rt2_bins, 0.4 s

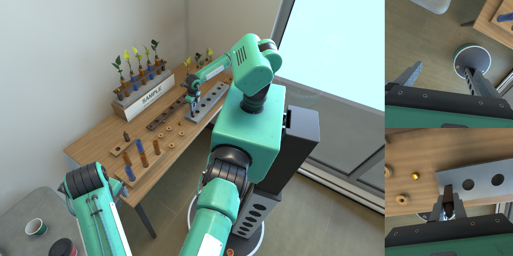R 400 -364 953, 1 0 -100, -22 -97 -1, 19. L 364 432 1222, 0 0 -100, 0 -100 0, 110. Base. Camera 67 548 1852, 23 -62 -75, -94 -35 0

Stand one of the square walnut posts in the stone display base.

0 128 127 127 128 128 128 255 128 128 128 128 128 128 0 128 128 128
